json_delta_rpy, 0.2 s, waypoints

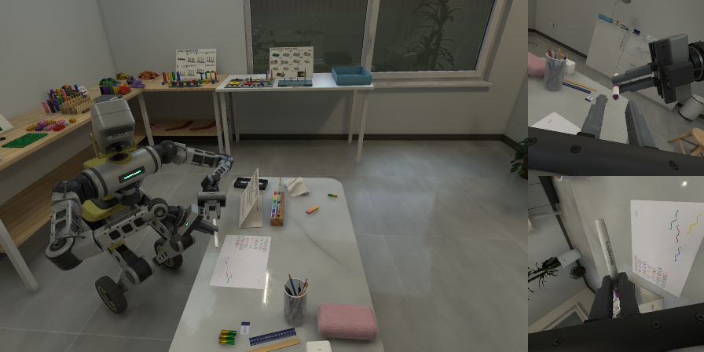R 545 17 234, 48 62 -62, -49 -40 -77, 10. L 486 76 236, 74 -67 -12, -65 -75 15, 28. Base. Camera 1213 -546 919, -53 69 -49, 81 59 -4

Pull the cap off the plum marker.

{"right": {"position": {"x": -1.4, "y": 0.4, "z": -16.6}, "rotation": {"roll": 0.0, "pitch": 0.1, "yaw": 0.0}, "grip": 0.00}, "left": {"position": {"x": 15.3, "y": -14.0, "z": -18.6}}}
